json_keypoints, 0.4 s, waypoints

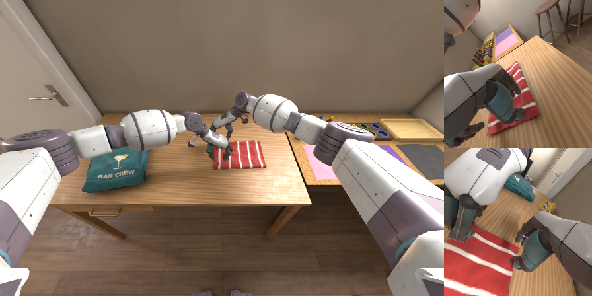R 777 2 881, 0 0 -100, 5 100 0, 40, tips 21 28 153, 30 88 154, 6 89 154. L 634 17 880, 0 0 -100, -7 100 0, 40, tips 21 -28 153, 30 -88 154, 6 -88 154. Base. Head 0 49. Camera 106 0 1545, 66 0 -75, 0 -100 0
{"right": {"points": [776.7, 2.0, 1000.7, 775.1, -28.7, 880.8, 778.3, 31.7, 880.6], "thumb": [21.4, 27.6, 153.2], "index": [29.8, 88.5, 154.2], "middle": [6.0, 88.5, 154.3]}, "left": {"points": [633.8, 16.4, 999.6, 631.6, 46.8, 879.7, 635.6, -13.3, 879.5], "thumb": [21.3, -27.6, 153.2], "index": [29.8, -88.2, 154.5], "middle": [6.0, -88.4, 154.3]}, "base": [0.0, 0.0, 0.000], "head": [0.001, 0.848]}

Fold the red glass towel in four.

{"right": {"points": [775.5, 22.5, 960.3, 774.7, -7.5, 840.3, 776.1, 52.6, 840.3], "thumb": [21.5, 27.5, 153.2], "index": [29.8, 88.5, 154.1], "middle": [6.1, 87.9, 154.3]}, "left": {"points": [633.7, 17.2, 961.4, 632.6, 46.6, 841.2, 634.5, -13.6, 841.6], "thumb": [21.4, -27.6, 153.1], "index": [29.7, -88.2, 154.4], "middle": [6.0, -88.4, 154.2]}, "base": [0.0, 0.1, 0.000]}
